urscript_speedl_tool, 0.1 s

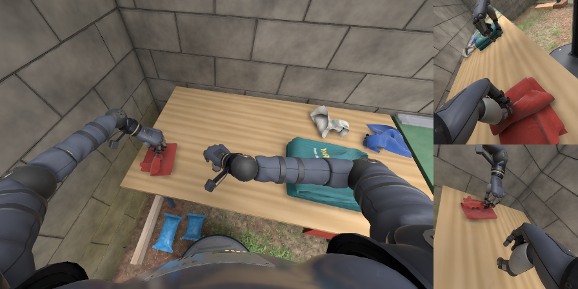R -22 579 310, -12 98 15, -60 -20 78, 16, tips 15 25 124, 15 69 125, 7 43 74, -10 40 66, -22 39 60. L -267 640 410, 0 100 0, -100 0 6, 0, tips 15 -38 124, 22 -52 126, 3 -52 126, -13 -47 122, -28 -49 109. Base. Head -5 55. Camera 1497, 0 82 57, 100 0 0

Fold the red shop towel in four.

speedl(in_tool([0.024, 0.050, 0.029, -0.06, 0.00, -0.22]), a=5) # right
rq_move(212) # right
set_thumb([0.000, 0.000, 0.000]) # right
set_index([0.000, 0.000, 0.000]) # right
set_middle([0.000, 0.000, 0.000]) # right
set_ring([0.000, 0.000, 0.000]) # right
set_little([0.000, 0.000, 0.000]) # right
speedl(in_tool([0.000, 0.012, 0.030, 0.00, 0.00, 0.00]), a=5) # left
rq_move(255) # left
set_thumb([0.000, 0.000, 0.000]) # left
set_index([0.000, 0.000, 0.000]) # left
set_middle([0.000, 0.000, 0.000]) # left
set_ring([0.000, 0.000, 0.000]) # left
set_little([0.000, 0.000, 0.000]) # left
set_base([0.000, 0.000, 0.00])
set_head([0.00, 0.00])
